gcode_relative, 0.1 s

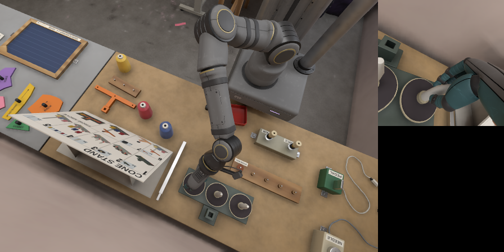R 551 -69 80, -1 1 -100, 89 -45 -1, 12, tips 12 27 104, 18 52 105, 3 51 104. Base. Camera 620 -101 761, -35 -10 -93, -40 91 5

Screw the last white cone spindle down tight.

G91 G1 X-0.3 Y0.8 Z0.0 A0.0 B0.3 C-10.2 S0.0
